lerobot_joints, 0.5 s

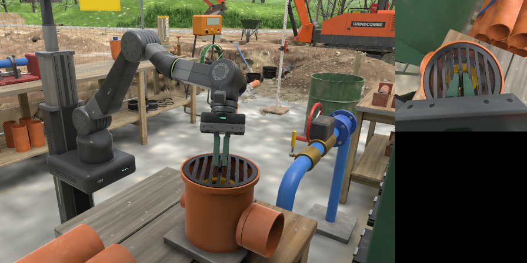R joints -2 51 44 -27 72 68, 776 -133 230, 24 -43 -87, -87 -49 0, 8. Torso joints 387. Base. Camera 1155 -741 577, -56 75 -35, 80 60 1
{"j1.pos": -1.8, "j2.pos": 50.8, "j3.pos": 44.3, "j4.pos": -27.5, "j5.pos": 72.3, "j6.pos": 67.9, "grip.pos": 8, "t1.pos": 386.8, "forward.pos": 0.0, "left.pos": 0.0, "turn_left.pos": 0.0}

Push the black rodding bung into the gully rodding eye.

{"j1.pos": -1.9, "j2.pos": 50.8, "j3.pos": 44.5, "j4.pos": -27.6, "j5.pos": 72.1, "j6.pos": 68.1, "grip.pos": 33, "t1.pos": 386.8, "forward.pos": 0.0, "left.pos": 0.0, "turn_left.pos": 0.0}
